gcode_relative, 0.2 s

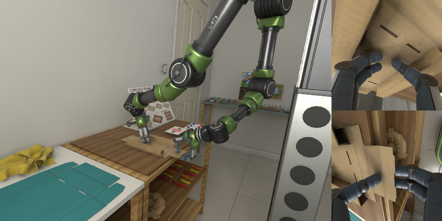R 350 31 786, 50 2 -86, -86 -3 -51, 17, tips 0 -18 129, 12 16 131, -12 16 131. L 546 37 812, -27 -14 -95, 52 -86 -2, 16, tips 0 17 145, 12 -15 144, -12 -16 146. Base. Camera -34 796 1195, 52 -83 -22, -84 -54 6

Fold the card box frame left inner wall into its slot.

T1 G91 G1 X-0.9 Y0.1 Z2.0 A-0.3 B8.0 C0.1 S16.7
T2 G91 G1 X0.0 Y0.0 Z0.0 A0.0 B0.0 C0.0 S16.3
